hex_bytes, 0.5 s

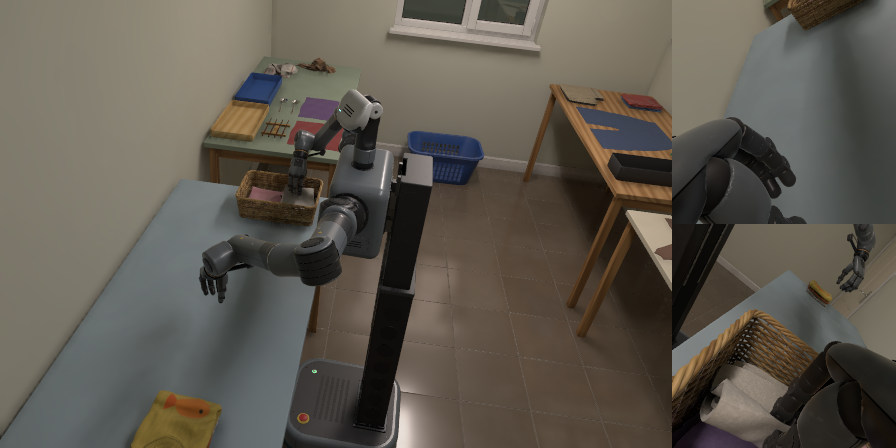R -52 1207 1960, -3 98 -17, -15 -17 -97, 5, tips 17 31 124, 24 51 125, 6 52 126, -13 48 121. L -250 1115 1201, 4 100 -8, 43 -9 -90, 28, tips 17 -25 124, 26 -69 124, 6 -69 125, -15 -69 121. Base. Camera 2098, 5 57 82, 100 -9 0

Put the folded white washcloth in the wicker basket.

8076F78C887E7FC7FFFF0800800800800800800800800800800800800800800800800800800B86800800800800800800800800800800800800800800800
